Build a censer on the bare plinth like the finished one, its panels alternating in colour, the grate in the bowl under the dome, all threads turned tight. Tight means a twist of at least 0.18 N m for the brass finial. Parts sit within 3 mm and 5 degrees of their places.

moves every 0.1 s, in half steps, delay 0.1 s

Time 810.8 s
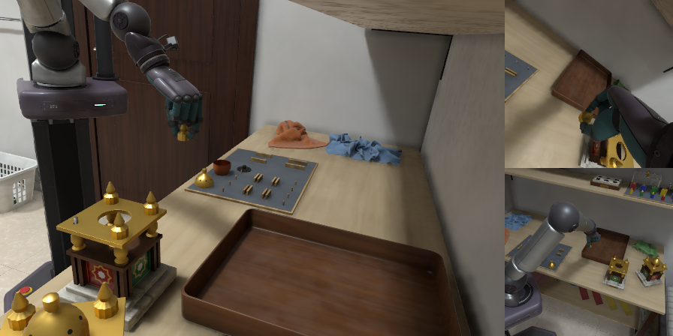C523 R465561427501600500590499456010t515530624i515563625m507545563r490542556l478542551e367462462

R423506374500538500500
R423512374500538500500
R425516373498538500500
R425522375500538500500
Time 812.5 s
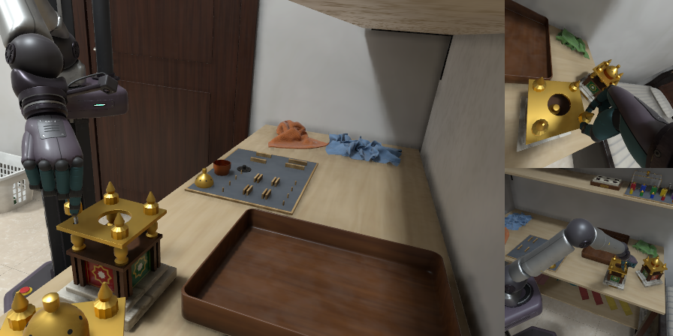C523 R435576374501600500555500417010t515530624i515563625m507545563r490542556l478542551e367474449

hold
hold
R500498502
hold
hold
R498498502
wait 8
R500500502
R500504502
R502506502
R500508500
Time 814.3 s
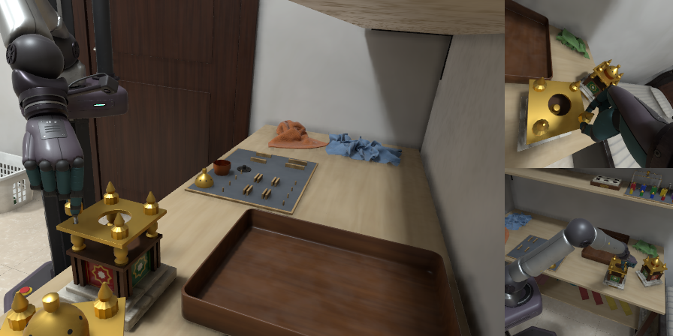C523 R435577375501600500555499417010t515530624i515563625m507545563r490542556l478542551e367474449

R500510502
R498512502
R500512502
R498512502
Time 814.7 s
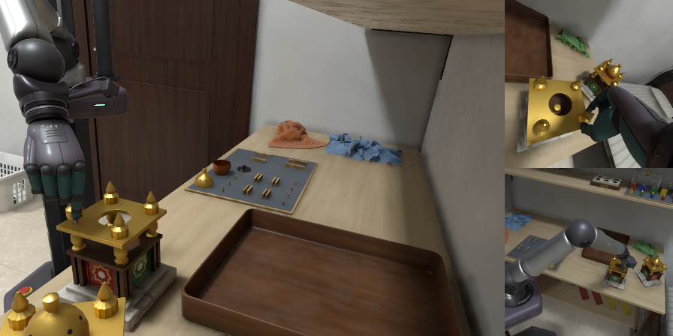C523 R435578374501600500555500417010t515530624i515563625m507545563r490542556l478542551e368475448

R498510502
hold
Rt499510497i502488496r500501500
hold
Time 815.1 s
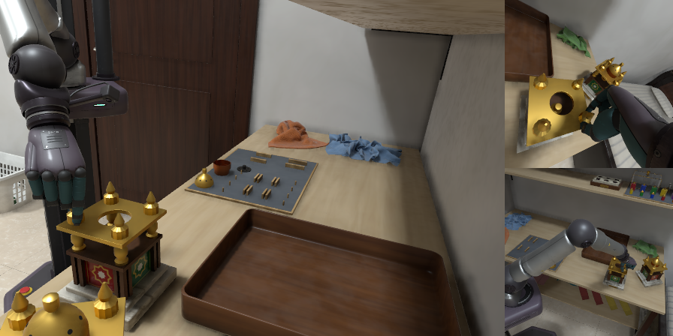C523 R435580374501600500555499417009t515531624i515564625m507545563r490542556l478542551e369475448

hold
Rt501506499i501494499m500500501r500499501l500500501
Rt500496500i500504500m500500502r500499502l500499502
Rt499495500i502504500m500500503
Rt493497500i506502500m500500503r500499502l501499502
Rt488501500i512498500r500500502
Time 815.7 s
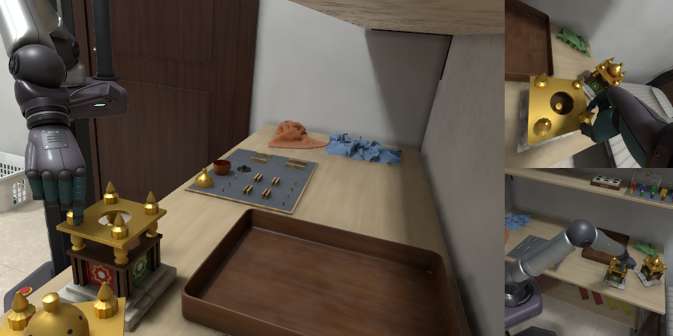C523 R435580375501600500555500417015t513527624i517568625m507545566r490541558l478541553e369475448

Rt485506500i513494500m500500502r500500502l501500502
Rt490508500i509493500r500500502
Rt499509500i502491499m500500502
Rt507512499i496489498
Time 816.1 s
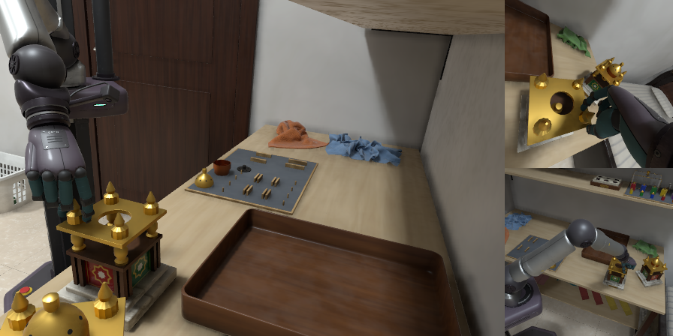C523 R435580375501600500555500417006t499533624i530562626m507545567r490541561l479540555e369475448

Rt510513498i493487496r500500501l500500501
Rt510507499i494491497
Rt510506499
Rt511506499i495492497m500500501
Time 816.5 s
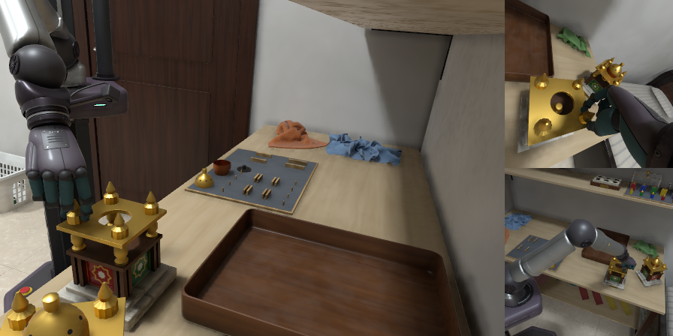C523 R436580375501600500555499417001t503536624i527560626m507545569r490541562l478540556e369475448

Rt511507498i495491497
Rt511508497i494491496
Rt511509497i494490496
Rt511510496i495489496
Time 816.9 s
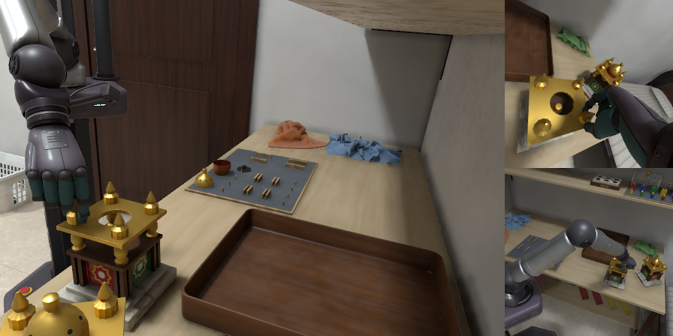C523 R435580374501600500555499417007t508533624i521563626m507545569r490541562l478540556e369475448

Rt510511496i496488496
hold
Rt503499500i497501500r500500501
Rt501496500i499504500
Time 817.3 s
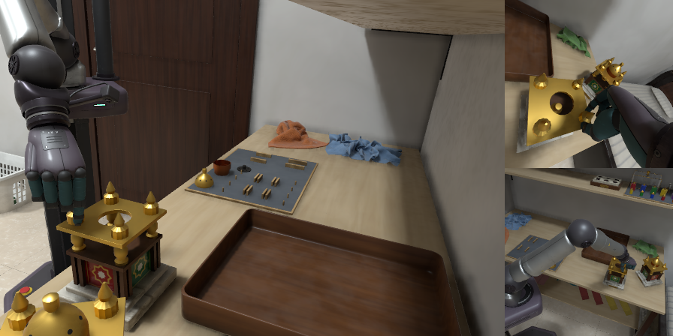C523 R435580374501600500555499417009t514530624i516565626m507545569r490541562l478540556e369475448

Rt500495500i500504500
Rt496497500i504502500
Rt490501500i510499500
Rt486505500i513495500
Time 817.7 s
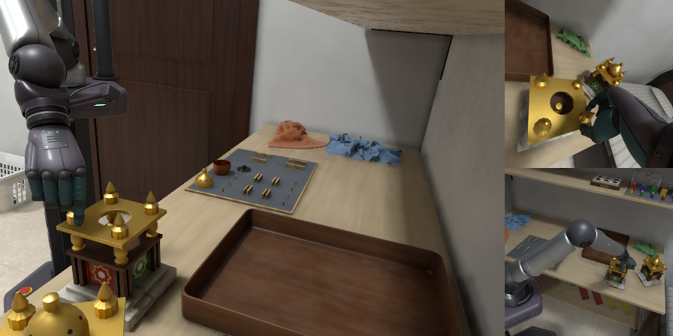C523 R435580375501600500555500417015t511527624i520568626m507545570r490541562l478540556e369475448

Rt487507500i512493500
Rt495508500i505492499
Rt504511499i498490498
Rt510513498i493487496
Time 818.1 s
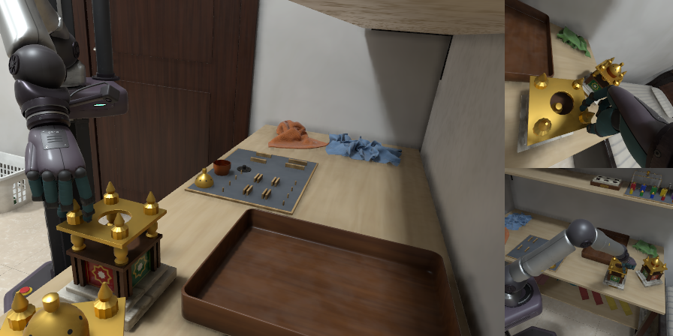C523 R435580375501600500555500417004t499534624i530560626m507545570r490541562l478540556e369475448

Rt511508499i494490497
hold
Rt510507499i495491497
Rt511507498i494491496
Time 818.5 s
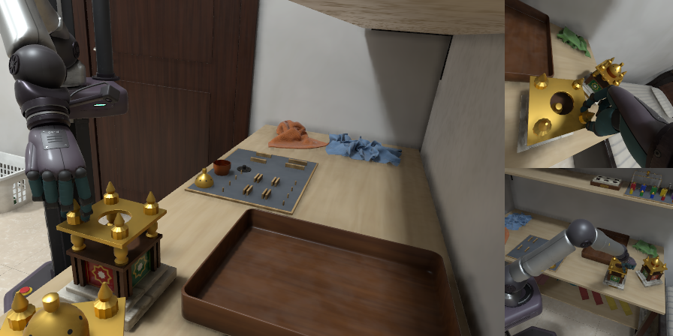C523 R435580375501600500555499417001t503536624i528560626m507545570r490541562l478540556e369475448

Rt511507497i493491496
Rt512508497i493491496
Rt512510497i494490496
Rt511511496i495489496
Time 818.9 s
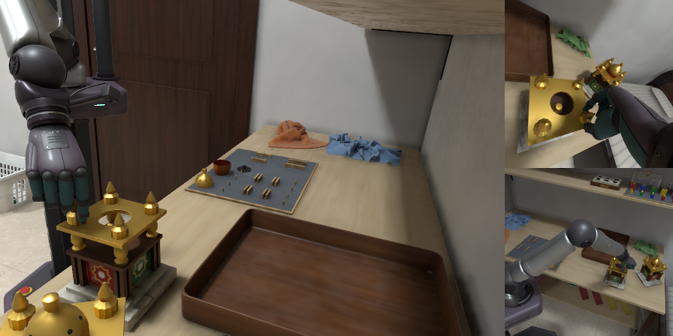C523 R436580375501600500555499417007t508532624i521563626m507545570r490541562l478540556e369475448

hold
Rt504499500i497500500
Rt502497500i499502500
Rt501495500i499504500
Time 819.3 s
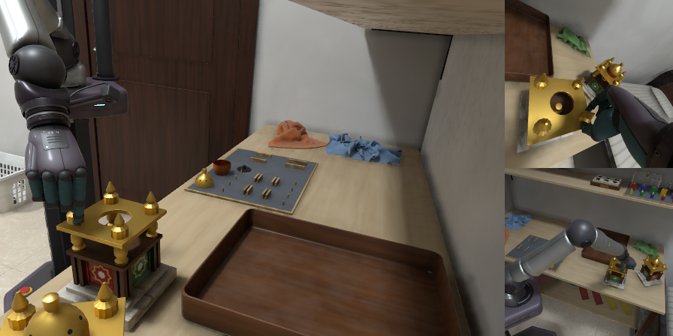C523 R435580374501600500555499417011t514530624i516566626m507545570r490541562l478540556e369475448

Rt498497499i502503499
Rt492499500i507500500
Rt486504500i512496500
Rt486507500i513493500
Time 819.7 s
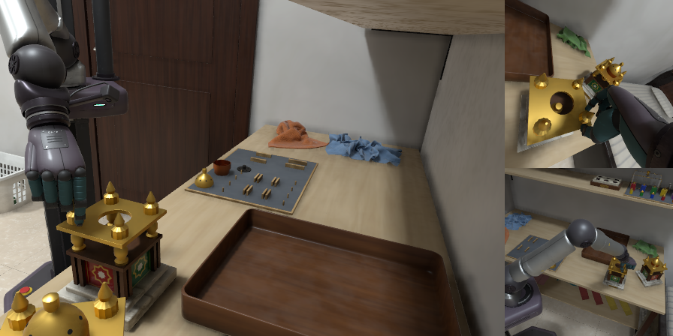C523 R435580375501600500555500417014t507527624i522568626m507545570r490541562l478540556e369475448

Rt492508500i508493500
Rt501510500i501491499
Rt508512499i495488497
Rt510512498i493487496
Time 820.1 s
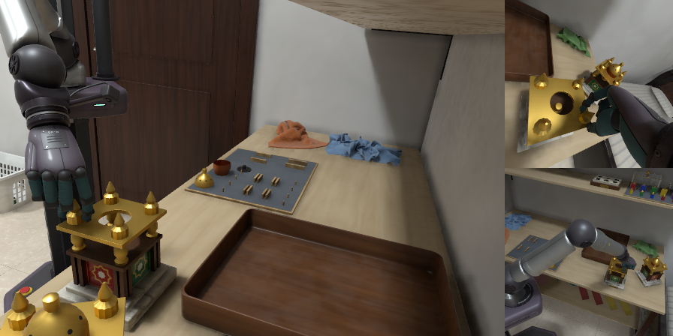C523 R435580375501600500555499417001t502537624i529559626m507545570r490541562l478540556e369475448

Rt510507499i494491497
Rt510506499
Rt511507498i495491496
Rt511507498i494491496
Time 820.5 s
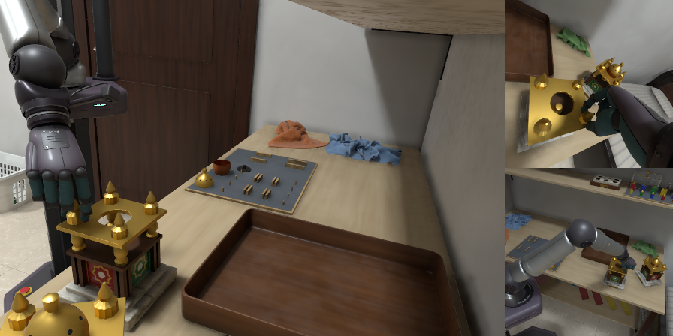C523 R435580375501600500555499417002t503536624i527560626m507545570r490541562l478540556e369475448

Rt512508497i494491496
Rt512509497i493490496
Rt512511496
Ri496488496
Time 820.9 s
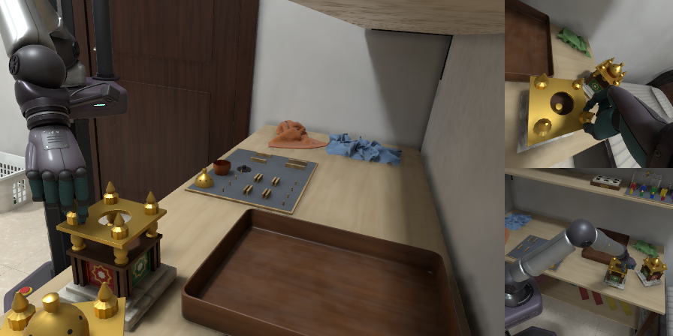C523 R436580375501600500555499417008t509532624i520564626m507545570r490541562l478540556e369475448

Rt509513496i498487496
Rt503498500i498501500
Rt501496500i499504500
Rt499496500i501504500
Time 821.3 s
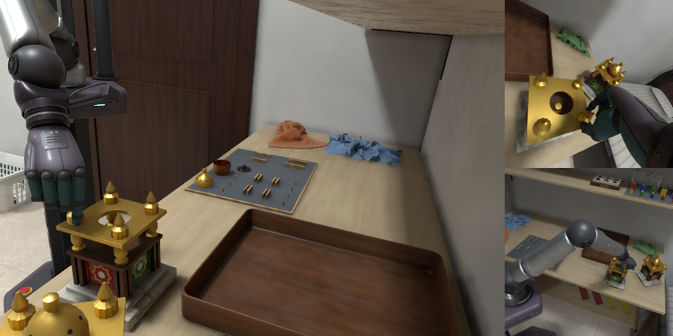C523 R435580374501600500555499417012t514529624i515567626m507545570r490541562l478540556e369475448

Rt495498500i505501500
Rt489502500i511498500
Rt486506500i513494500
Rt489508499i510492499
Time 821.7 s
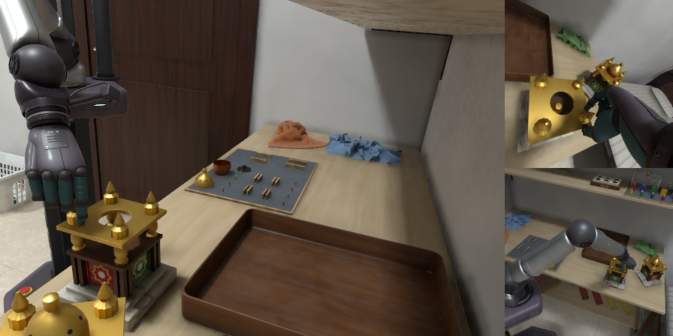C523 R435580375501600500555500417012t504529624i526567626m507545570r490541562l478540556e369475448

Rt497509499i503491499
Rt505511499i497489498
Rt510512499i494488497
Rt511507500i494490497
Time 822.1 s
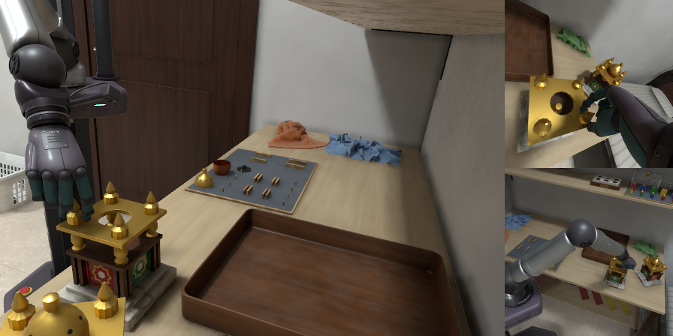C523 R435580375501600500555499417001t501537624i529559626m507545570r490541562l478540556e369475448

Rt511507499
Ri494491497
Rt511508498i494491496
Rt511509497i493490496
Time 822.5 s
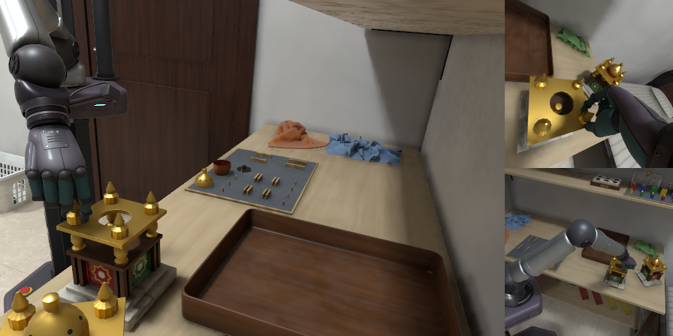C523 R435580374501600500555499417004t504534624i526561626m507545570r490541562l478540556e369475448

Rt511509496
Rt511511496i495488496
Ri496488496
Rt508512496
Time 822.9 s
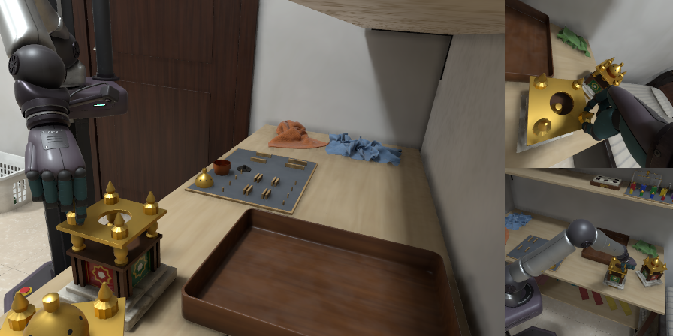C523 R435580374501600500555499417008t512531624i518564626m507545570r490541562l478540556e369475448

Rt502499499i497500499
Rt501496499i499503499
Rt500495500i500504500
Rt497496500i503503500
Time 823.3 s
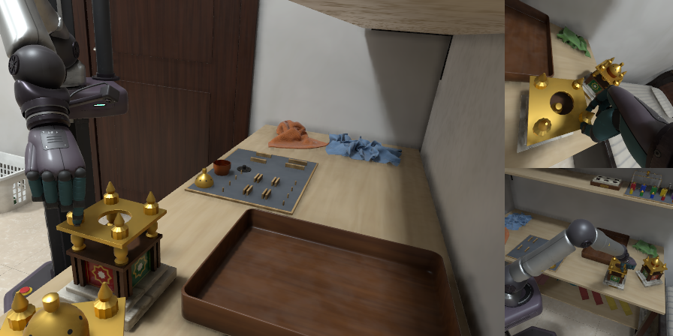C523 R435580375501600500555499417012t515529624i515567625m507545570r490541562l478540556e369475448

Rt491500500i509500500
Rt486504500i512495500
Rt486507500i512493500
Rt493508500i506492500
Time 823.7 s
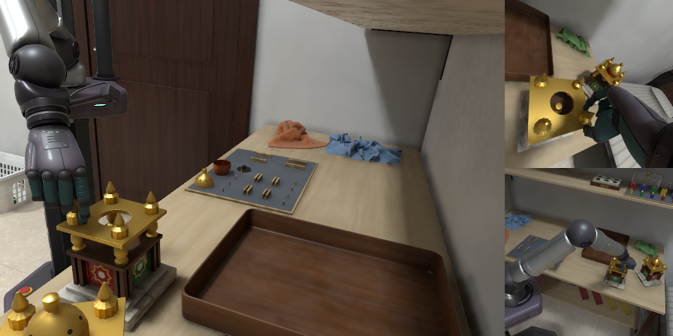C523 R435580375501600500555500417010t501530624i528565626m507545570r490541562l478540556e369475448

Rt502510499i499490498
Rt509513499i494488497
Rt510512498i494488496
Rt510507500i495491498
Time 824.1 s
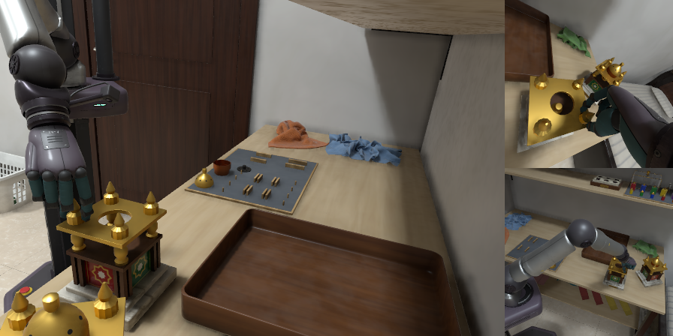C523 R435580375501600500555499417000t502537624i528559625m507545570r490541562l478540556e369475448

Rt510506499i495492497
Rt511506499i494492497
Rt511507498i494491496
Rt511508497i494490496
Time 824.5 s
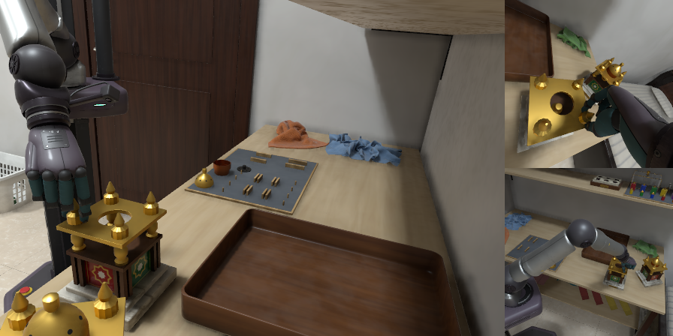C523 R436580375501600500555499417004t505534624i524562626m507545570r490541562l478540556e369475448

Rt512510496i495490495
Ri495489496
Rt509512496
Rt508512496
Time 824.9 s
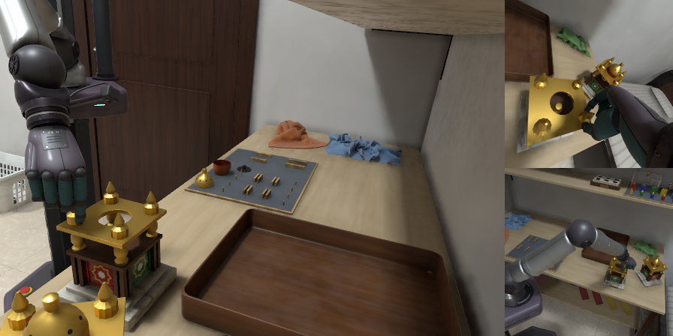C523 R435580374501600500555499417008t512532624i518564626m507545570r490541562l478540556e369475448

Rt502497500i498502500
Rt501494500i499504500
Rt498495500i501504500
Rt493498500i506501500
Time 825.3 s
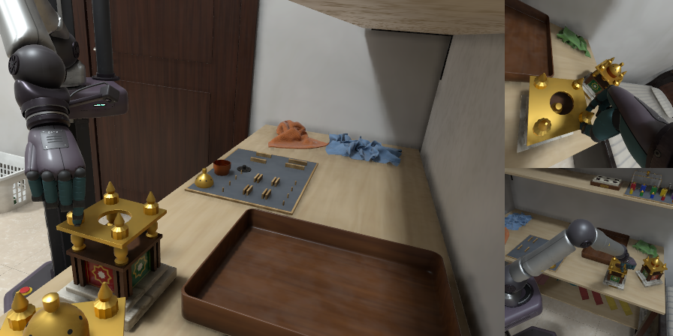C523 R435580375501600500555499417013t515528624i515567626m507545570r490541562l478540556e369475448

Rt488503500i512497500
Rt486507500i513494500
Rt490508499i509493499
Rt499509500i502491499
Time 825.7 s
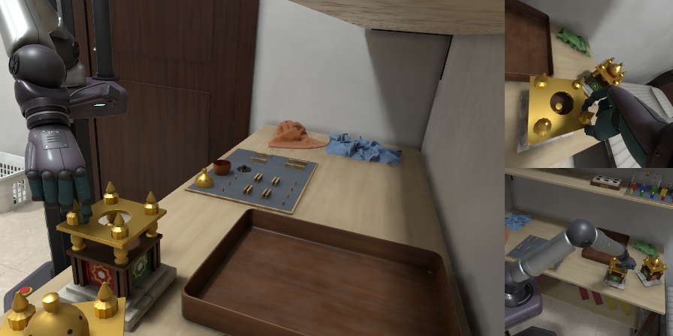C523 R435580375501600500555500417007t500532624i530563626m507545570r490541562l478540556e369475448

Rt507511499i496489498
Rt510512499i493487497
Rt510507499i494491497
hold
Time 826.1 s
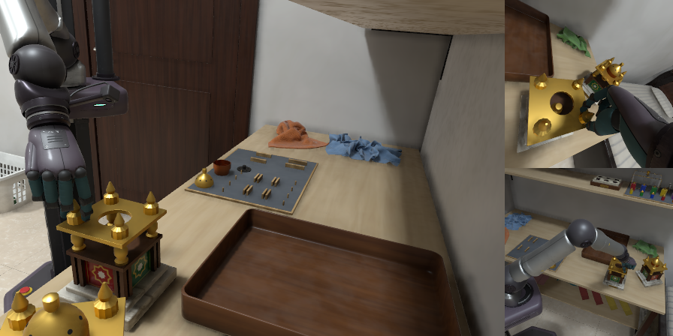C523 R435580375501600500555499417000t502537624i527559626m507545570r490541562l478540556e369475448

Rt511507498i495491496
Rt511507498i494491496
Rt512508497i494491496
Rt512509497i494490496
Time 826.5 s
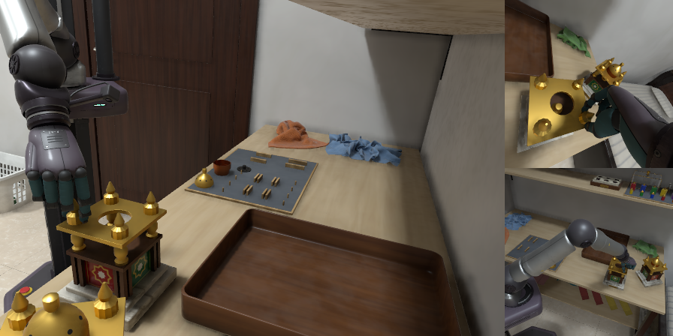C523 R436580375501600500555499417005t506533624i523562626m507545570r490541562l478540556e369475448

Rt512510496i495489496
Ri495488496
Rt509513496
Rt503499500i498501500
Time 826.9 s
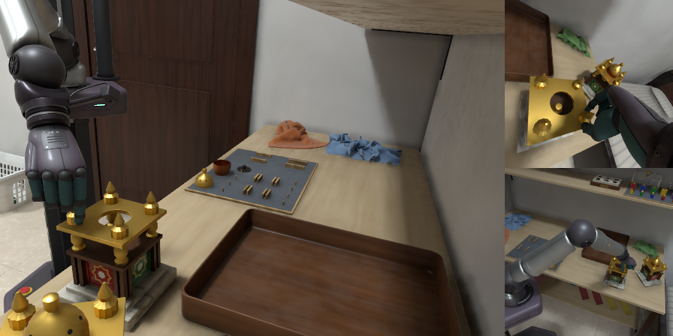C523 R435580374501600500555499417009t513531624i517565626m507545570r490541562l478540556e369475448

Rt501496500i499504500
Rt500495500
Rt495497500i504502500
Rt490501500i510499500
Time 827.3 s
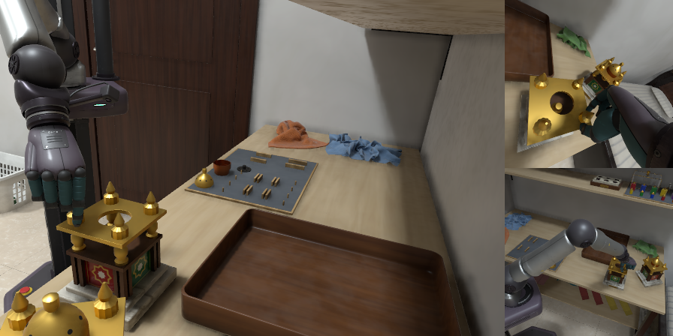C523 R435580375501600500555500417016t514526624i516568626m507545570r490541562l478540556e369475448

Rt486506500i514495500
Rt488508500i512493500
Rt495509499i505492499
Rt504511499i498490498
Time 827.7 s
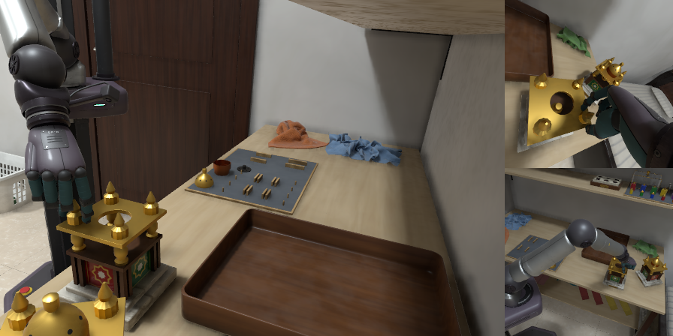C523 R435580375501600500555500417007t500532624i530563626m507545570r490541562l478540556e369475448

Rt509512498i493487496
Rt511508499i494490497
hold
Rt511507499i495491497
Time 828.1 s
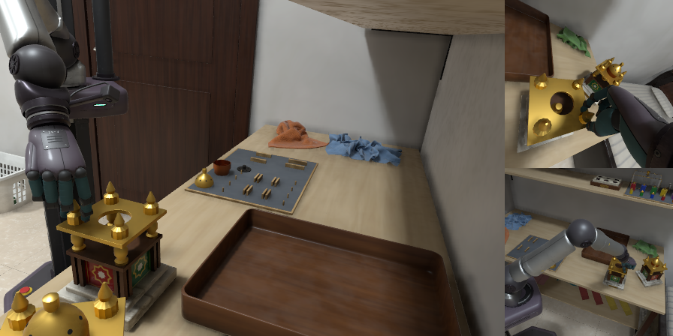C523 R435580375501600500555499417001t503536624i528560626m507545570r490541562l478540556e369475448

Rt511507498i494491496
Rt511508498i493490496
Rt512509497i493490496
Rt512510497i494489496
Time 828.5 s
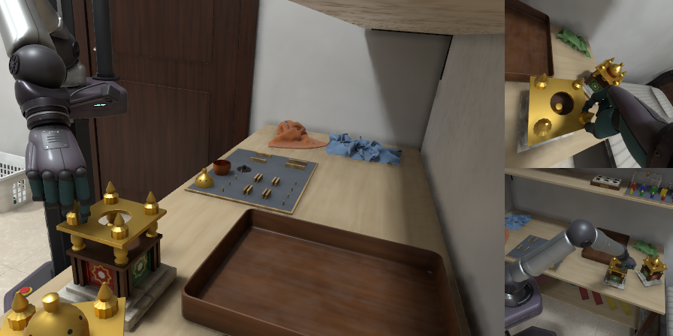C523 R436580375501600500555499417006t506533624i522563626m507545570r490541562l478540556e369475448

Rt512511496i495488496
hold
Rt504499500i497499500
Rt501497500i499502500
